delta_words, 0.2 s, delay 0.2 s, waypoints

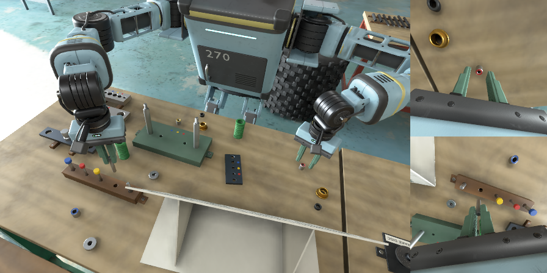R -231 484 393, 0 100 -1, -98 0 -21, 9. L 339 571 471, 0 100 -1, -73 1 68, 32. Base. Camera 617, 3 71 71, 100 -4 0

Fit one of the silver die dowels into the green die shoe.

R right 43 up 2 away 87 ccw 15 close 9 L left 1 tipaway 0 B499500500
